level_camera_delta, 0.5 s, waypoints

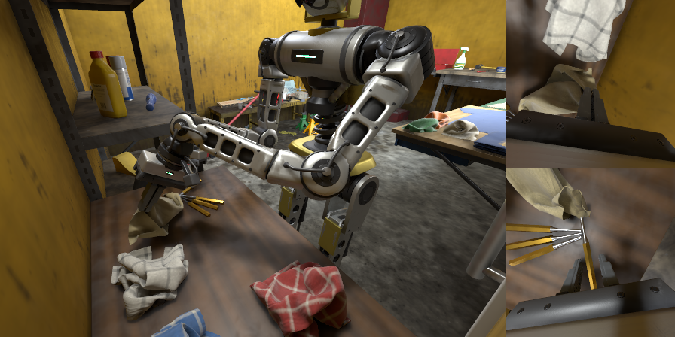R -232 421 711, -12 97 -23, -91 -2 41, 31. L -254 325 451, -56 81 -18, -66 -56 -50, 3. Base. Camera 1269, -1 46 89, 100 2 0

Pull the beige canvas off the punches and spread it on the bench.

R498512492496506498500 L500500500500500500498 B500500500
